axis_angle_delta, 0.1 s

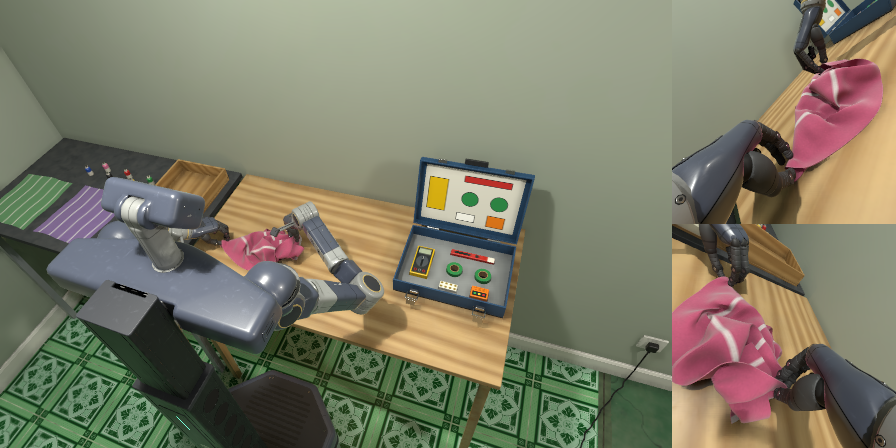R 505 -2 46, 0 0 -100, 61 79 0, 0, tips 15 41 125, 24 54 126, 6 54 126, -10 40 66, -21 39 60. L 435 267 21, 28 -20 -94, -77 54 -34, 11, tips 15 -33 124, 24 -60 125, 6 -59 125, -10 -41 66, -22 -39 60. Base. Camera -366 -630 1250, 60 32 -74, 37 -92 -10

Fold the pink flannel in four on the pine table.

right position: 0.0 0.0 0.0; gripper: 0.0; thumb: -0.1 0.6 0.0; index: -0.1 -0.7 -0.1; middle: 0.0 -0.5 0.0; ring: 0.0 0.0 0.1; little: 0.1 0.1 0.0
left position: 0.0 0.0 0.0; gripper: 0.4; thumb: 0.0 -0.4 0.0; index: 0.0 0.4 0.0; middle: 0.0 0.4 0.0; ring: 0.0 0.0 0.0; little: 0.0 0.0 0.0
base: 0.0 0.0 0.0
